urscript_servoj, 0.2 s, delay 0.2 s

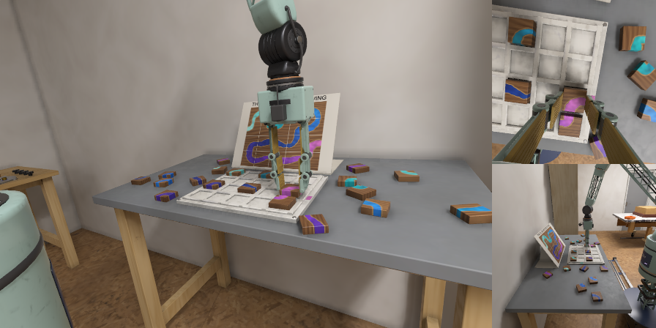R joints 23 40 122 0 17 -23, 618 -248 875, 0 0 -100, 1 -100 0, 50. Torso joints 155. Base. Camera 20 -489 1102, 82 52 -25, 51 -86 -11
servoj([0.3989, 0.7048, 2.1355, -0.0045, 0.3017, -0.4012])
rq_move(182)
set_torso([0.155])
set_base([0.000, 0.000, 0.0000])

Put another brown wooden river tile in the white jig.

servoj([0.3989, 0.7189, 2.1363, -0.0045, 0.2860, -0.4011])
rq_move(160)
